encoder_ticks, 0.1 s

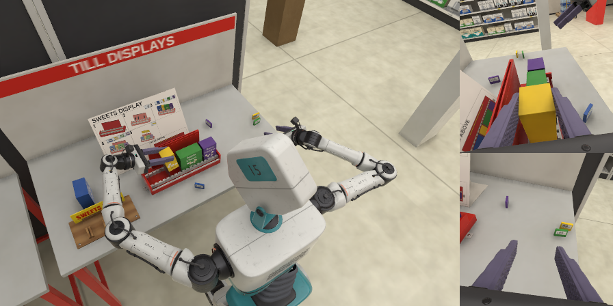R joints 103 100 -93 136 -118 53 42, 478 -379 1029, 82 5 -57, 6 -100 0, 64. L joints 85 36 -85 51 -27 75 -84, 609 104 1025, 1 -93 -37, -100 -1 0, 50. Torso joints 319. Base. Camera -207 366 2108, 50 -36 -79, -54 -84 5
3218,3190,984,3593,700,2648,2520,64,3020,2453,1082,2633,1745,2901,1087,50,319,0,0,2048

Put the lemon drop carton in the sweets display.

3218,3191,984,3593,701,2647,2520,64,3038,2446,1063,2640,1719,2894,1109,37,319,0,0,2048
